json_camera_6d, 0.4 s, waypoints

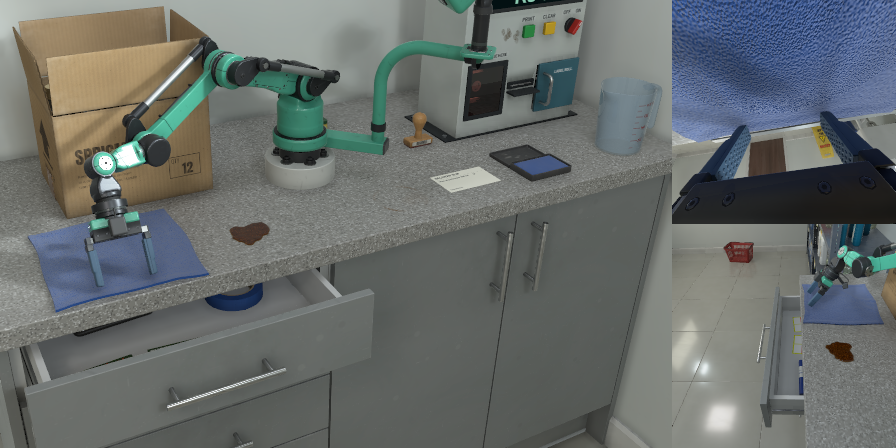R -340 80 1361, 24 97 -2, 88 -21 42, 76. Camera 761, 2 -87 -49
{"arm": {"position": [-0.340, 0.080, 1.361], "rotation": [-0.404, 0.122, 0.906, 0.882, -0.211, 0.422], "gripper": 0.076}}

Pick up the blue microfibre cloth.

{"arm": {"position": [-0.340, 0.089, 1.366], "rotation": [-0.404, 0.122, 0.906, 0.882, -0.211, 0.422], "gripper": 0.076}}
